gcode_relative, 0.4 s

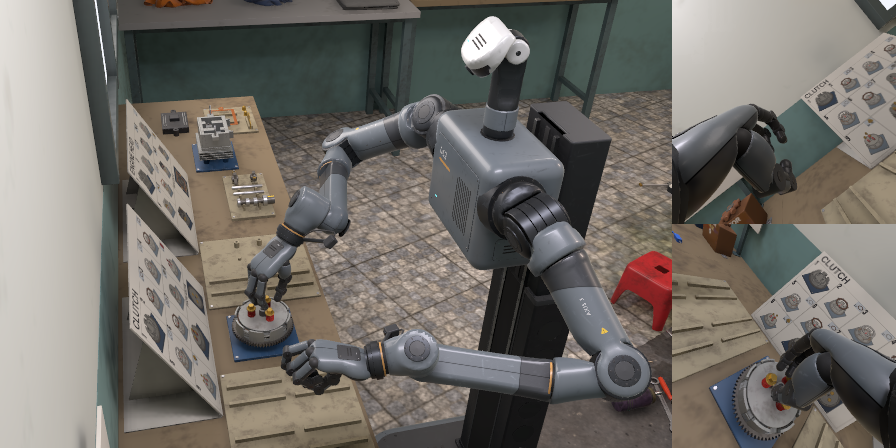R 513 -31 109, 4 3 -100, 91 42 5, 22, tips 17 27 124, 25 66 125, 6 66 124, -13 40 67. L 529 306 198, 64 -12 -75, -74 14 -66, 13, tips 17 -26 108, 26 -67 110, 6 -44 75, -13 -40 67. Base. Camera 731 1221 1154, -23 -80 -55, -97 25 4

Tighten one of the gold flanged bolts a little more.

T1 G91 G1 X-1.2 Y-28.0 Z-3.7 A0.0 B-0.3 C21.2 S22.5
